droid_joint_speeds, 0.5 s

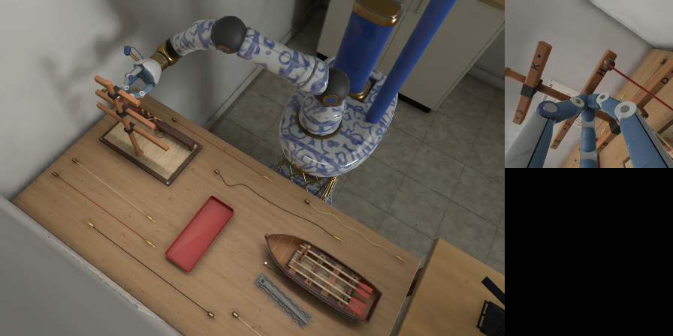R joints 62 61 -27 83 116 98 45, 404 -532 259, 100 -1 0, 0 1 -100, 0, tips 0 -7 147, 5 2 146, -5 2 146. Torso joints 590. Base. Camera 813 163 1152, -42 -22 -88, -55 83 6

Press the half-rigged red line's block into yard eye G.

[0.00, 0.00, 0.00, 0.00, 0.00, 0.00, 0.00, 0.61, 0.000, 0.000, 0.000, 0.000, 0.000, 0.000, 0.000, 0.000, 0.000, 0.000, 0.000, 0.000, 0.000]
